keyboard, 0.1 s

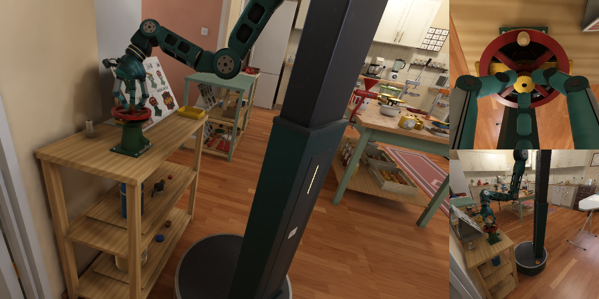R -280 269 806, 0 100 1, 70 0 71, 21, tips 0 -19 151, 17 10 151, -16 9 151. Base. Camera 438, 7 43 90, 99 -15 0

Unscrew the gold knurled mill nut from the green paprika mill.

> w1 q11 x15 thumb 0 2 -1 index -3 -1 -3 middle 2 -2 -3
